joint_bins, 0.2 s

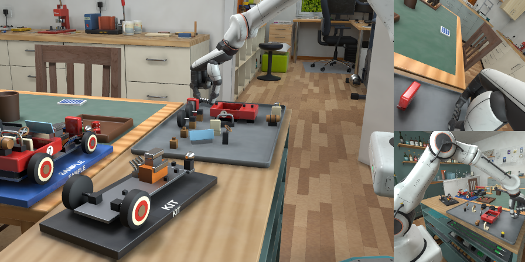R joints 25 33 89 5 25 -23, 735 -267 783, 0 0 -100, 95 -30 0, 16, tips 21 38 177, 22 91 178, 9 61 101, -14 57 91, -30 57 81. Torso joints 363. Base. Camera 292 1183 1137, 30 -91 -30, -95 -31 1

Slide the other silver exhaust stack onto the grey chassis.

128 126 128 127 130 128 2 128 129 128 127 127 128 128 128 125 128 128 125 128 128 127 128 128 128 128
